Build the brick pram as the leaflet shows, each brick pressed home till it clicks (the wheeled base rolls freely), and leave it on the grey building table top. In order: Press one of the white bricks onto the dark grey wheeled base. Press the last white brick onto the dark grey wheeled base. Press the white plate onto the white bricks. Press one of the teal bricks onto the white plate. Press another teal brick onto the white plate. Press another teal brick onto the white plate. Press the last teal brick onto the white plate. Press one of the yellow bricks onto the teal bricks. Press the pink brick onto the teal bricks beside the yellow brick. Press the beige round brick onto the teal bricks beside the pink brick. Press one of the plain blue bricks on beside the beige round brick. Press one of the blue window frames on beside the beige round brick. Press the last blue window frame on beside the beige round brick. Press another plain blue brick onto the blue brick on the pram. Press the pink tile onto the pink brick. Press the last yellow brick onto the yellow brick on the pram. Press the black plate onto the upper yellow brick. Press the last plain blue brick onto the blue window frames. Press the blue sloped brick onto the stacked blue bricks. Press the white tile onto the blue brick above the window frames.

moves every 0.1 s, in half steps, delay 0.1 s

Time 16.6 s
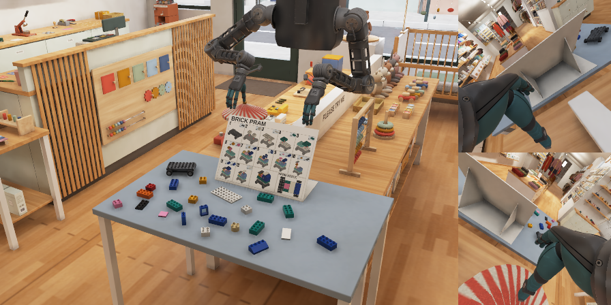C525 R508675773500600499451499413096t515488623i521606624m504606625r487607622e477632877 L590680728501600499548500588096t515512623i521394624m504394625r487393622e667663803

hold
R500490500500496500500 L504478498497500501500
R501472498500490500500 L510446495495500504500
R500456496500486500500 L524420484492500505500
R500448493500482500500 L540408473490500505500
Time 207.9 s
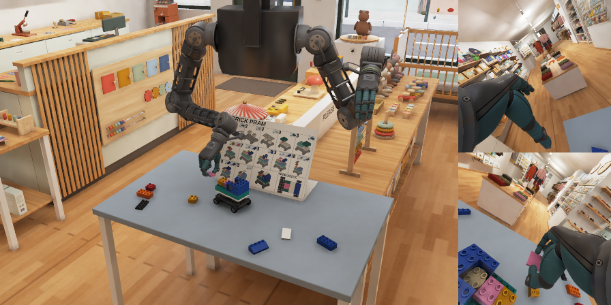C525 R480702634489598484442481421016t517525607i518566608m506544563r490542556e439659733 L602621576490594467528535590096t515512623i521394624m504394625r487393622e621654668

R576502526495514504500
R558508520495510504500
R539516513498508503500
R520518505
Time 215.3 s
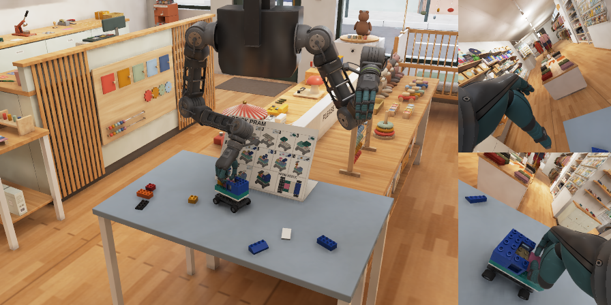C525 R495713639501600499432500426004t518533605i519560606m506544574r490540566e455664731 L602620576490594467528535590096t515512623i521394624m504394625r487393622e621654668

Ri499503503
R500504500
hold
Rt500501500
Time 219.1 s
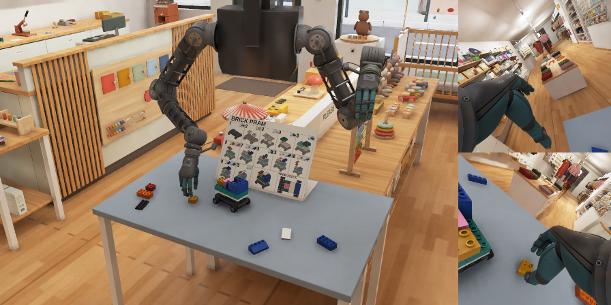C525 R458724641502600499467500405046t515516624i524577625m506577625r490540566e421648741 L602621576490594467528535590096t515512623i521394624m504394625r487393622e621654668

hold
R499500502500500500500
hold
R500506500
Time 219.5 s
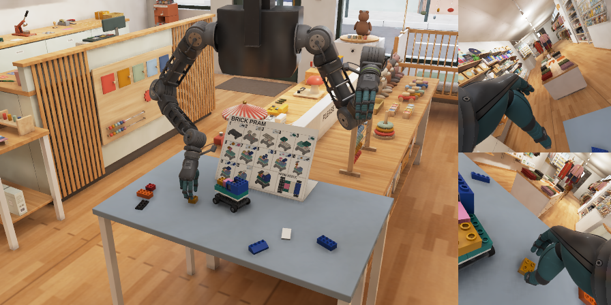C525 R458726641502600499469500405046t515516624i524577625m506577625r490540566e421648741 L602621576490594467528535590096t515512623i521394624m504394625r487393622e621654668

R499518502
R501528503
R500528504
R502520501
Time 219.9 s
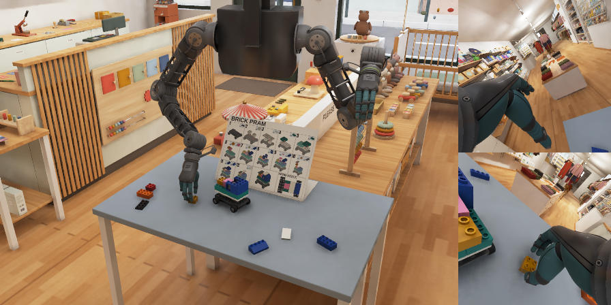C525 R458729642502600499469500405046t515516624i524577625m506577625r490540566e422649741 L602621576490594467528535590096t515512623i521394624m504394625r487393622e621654668

R500510500
hold
hold
Rt500505500i500495500m500495500
hold
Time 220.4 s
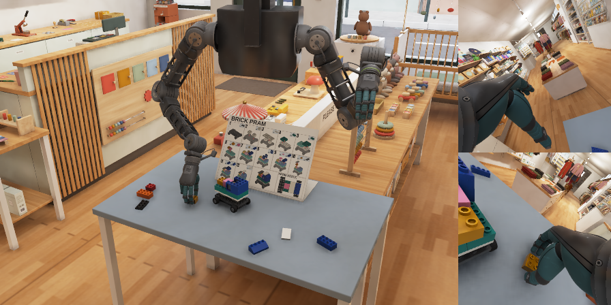C525 R458732642502600499469500405046t515516624i524577625m506577625r490540566e423650741 L602621576490594467528535590096t515512623i521394624m504394625r487393622e621654668

Rt500505500i500495500m500495500
Rt500504500i500495500m500495500
Rt500504500i500495500m500495500
Rt500504500i500495500m500495500
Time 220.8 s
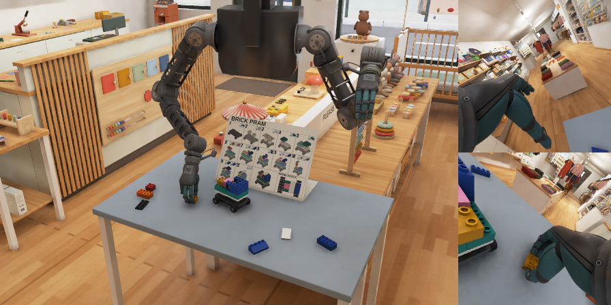C525 R458732642502600499469500405034t515522624i524571625m506571625r490540566e423650741 L602621576490594467528535590096t515512623i521394624m504394625r487393622e621654668

Rt500504500i500495500m500495500
Rt499500500i500499500m500499500
Rt501511497i499495498m500496498r500500499
Rt502522494i499491497m499491496r500500497
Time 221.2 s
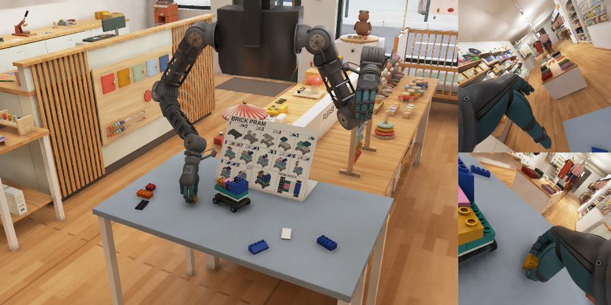C525 R458732642502600499469500405029t515523625i524567626m506567626r490540566e423650741 L602621576490594467528535590096t515512623i521394624m504394625r487393622e621654668

R500498500t503529490i498487496m499487495
R500482500498502499500t503527491r500500497
R500464500497506498500t503527491i498486496m500487495r500500497e489490507
R503444502494512499500e490490513
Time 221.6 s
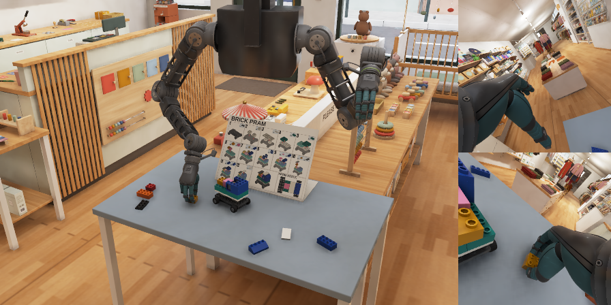C525 R458730642503600499468500405026t515526624i523567625m506567625r490540563e423650741 L602621576490594467528535590096t515512623i521394624m504394625r487393622e621654668

R510428504492518497500r500500497
R523416505490522496500
R538412507490524496500t502527491r500501497
R559420508488524497500
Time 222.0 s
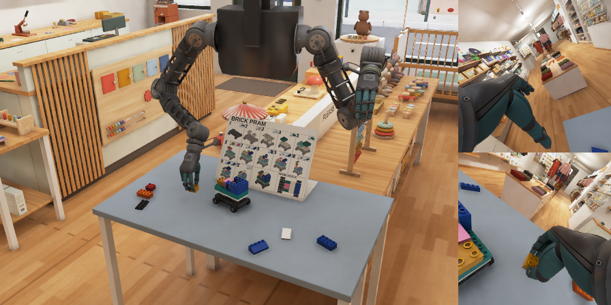C525 R460716642504600493458496410026t515526624i524567625m507567625r490540559e423648745 L602621576490594467528535590096t515512623i521394624m504394625r487393622e621654668

R575436511488524497500e563532513
R583460514489524498500r500501499e573536508
R583478514490522501500e580534505
R574492513490518501500
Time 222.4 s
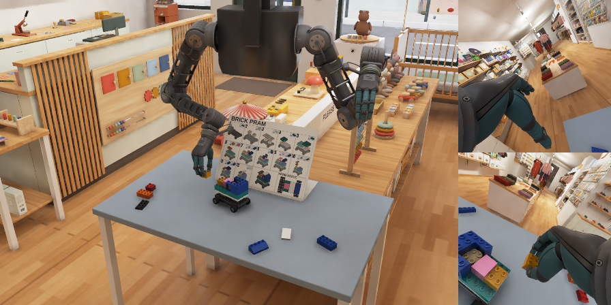C525 R472703644505599485444490418026t515526624i524567625m507567625r490541557e434654748 L602621576490594467528535590096t515512623i521394624m504394625r487393622e621654668

R564500511493516500500r500501499
R542512507496512500500
R526518504496506500500
R511514502
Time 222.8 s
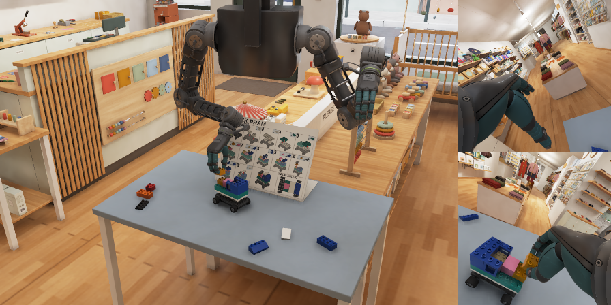C525 R487702646502598479434486426026t515526624i524567625m507567625r490543556e448659749 L602621576490594467528535590096t515512623i521394624m504394625r487393622e621654668

hold
R501500498500500500500
hold
hold
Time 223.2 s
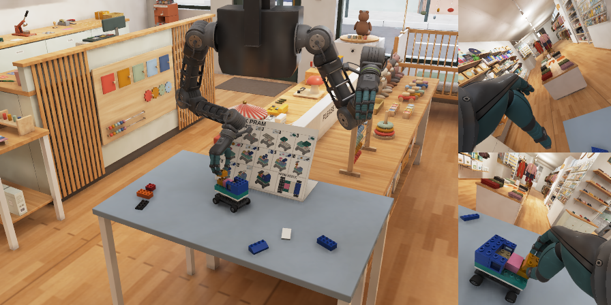C525 R489704646502597477433484428026t515526624i524567625m507567625r490543556e449659749 L602621576490594467528535590096t515512623i521394624m504394625r487393622e621654668

R500506500500502500500
R502510501
R503512502498502499500
R502508501
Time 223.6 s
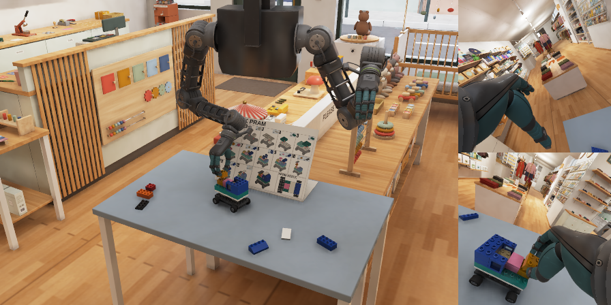C525 R489705646501597477432484428026t515526624i524567625m507567625r490543556e450659749 L602621576490594467528535590096t515512623i521394624m504394625r487393622e621654668

R500506500
R501502498
hold
R502500497
